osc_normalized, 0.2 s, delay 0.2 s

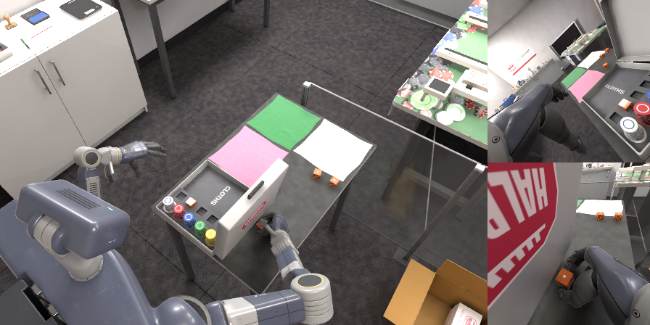R 557 -47 24, -12 63 -76, 99 13 -5, 46, tips 14 17 124, 24 77 126, 6 77 125, -10 40 66, -21 39 60. L 407 360 202, 33 -9 -94, -91 24 -34, 96, tips 15 12 123, 21 -106 124, 4 -106 125, -13 -107 122, -28 -104 102. Base. Camera 37 -444 1284, 44 41 -80, 66 -75 -2

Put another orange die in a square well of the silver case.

[0.000, 0.000, 0.000, 0.000, 0.000, 0.000, 0.36, -0.003, 0.014, 0.000, 0.000, -0.027, 0.000, 0.000, -0.023, 0.000, 0.000, 0.000, 0.000, 0.000, 0.000, 0.000, 0.000, 0.000, 0.000, 0.000, 0.000, 0.000, -1.00, 0.000, 0.000, 0.000, 0.000, 0.000, 0.000, 0.000, 0.000, 0.000, 0.000, 0.000, 0.000, 0.000, 0.000, 0.000, 0.000, 0.000, 0.000]
